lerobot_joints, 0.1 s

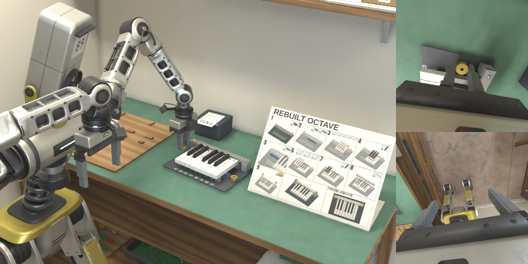R joints 139 35 -99 106 -46 98 -109, 322 -112 341, 0 0 -100, 0 -100 0, 110. L joints 12 135 -74 115 132 -33 139, 139 555 54, -1 0 -100, 10 99 0, 25. Torso joints 411. Base. Camera 1098 -967 1033, -45 77 -46, 86 52 2
{"right_j1.pos": 139.3, "right_j2.pos": 35.0, "right_j3.pos": -98.9, "right_j4.pos": 106.5, "right_j5.pos": -45.9, "right_j6.pos": 98.0, "right_j7.pos": -108.5, "right_grip.pos": 100, "left_j1.pos": 12.0, "left_j2.pos": 135.1, "left_j3.pos": -73.8, "left_j4.pos": 115.4, "left_j5.pos": 132.3, "left_j6.pos": -32.8, "left_j7.pos": 139.3, "left_grip.pos": 22, "t1.pos": 410.6, "forward.pos": 0.0, "left.pos": 0.0, "turn_left.pos": 0.0}

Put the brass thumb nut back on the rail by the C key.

{"right_j1.pos": 139.3, "right_j2.pos": 35.0, "right_j3.pos": -98.9, "right_j4.pos": 106.4, "right_j5.pos": -45.9, "right_j6.pos": 97.9, "right_j7.pos": -108.5, "right_grip.pos": 100, "left_j1.pos": 13.8, "left_j2.pos": 136.5, "left_j3.pos": -72.7, "left_j4.pos": 111.6, "left_j5.pos": 135.7, "left_j6.pos": -38.4, "left_j7.pos": 139.3, "left_grip.pos": 0, "t1.pos": 410.5, "forward.pos": 0.0, "left.pos": 0.0, "turn_left.pos": 0.0}
